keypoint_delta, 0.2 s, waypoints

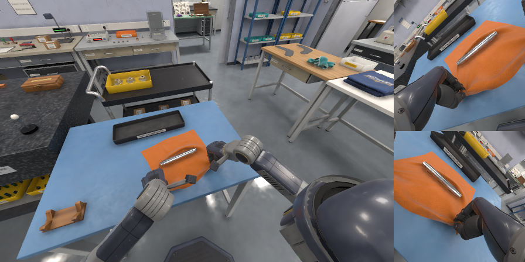R 71 548 343, -2 100 1, -57 -2 82, 0, tips 16 38 123, 22 50 126, 4 44 124, -12 47 121, -28 49 110. L -131 548 226, -1 100 2, 42 2 -91, 0, tips 16 -37 123, 22 -49 125, 4 -44 124, -12 -47 122, -28 -49 109. Base. Camera 1378, 0 72 70, 100 0 0

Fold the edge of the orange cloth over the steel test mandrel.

R508501486501499500501499500t505538477i496472485m501489493r500500500l500500500 L508501486501501500501501500t505460476i495527485m501510494r500500500l500499500 B500500500
